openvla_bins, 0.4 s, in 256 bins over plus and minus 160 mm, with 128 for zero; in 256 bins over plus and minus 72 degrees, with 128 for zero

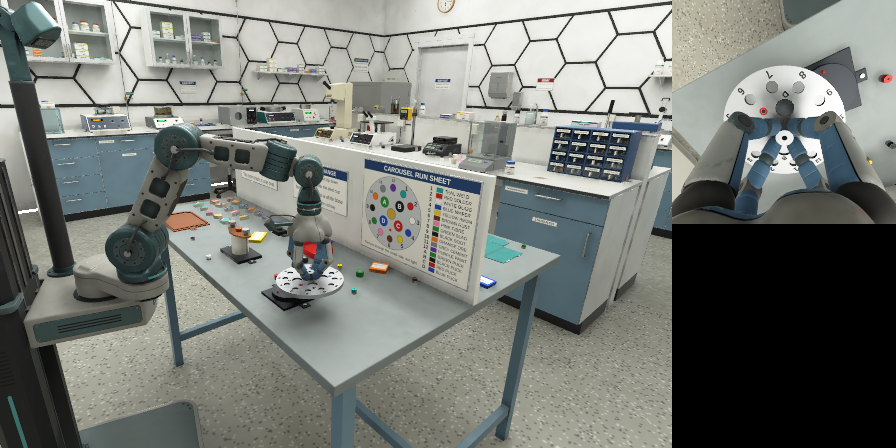R -66 122 1001, -1 94 33, 50 -28 82, 18, tips 0 -18 157, 20 0 157, 0 19 157, -18 0 157. Base. Camera 1407, 2 -94 -33

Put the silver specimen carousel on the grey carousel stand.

89 117 174 128 157 138 5 128 128 128 128 128 128 128 128 128 128 128 128 128 128 128
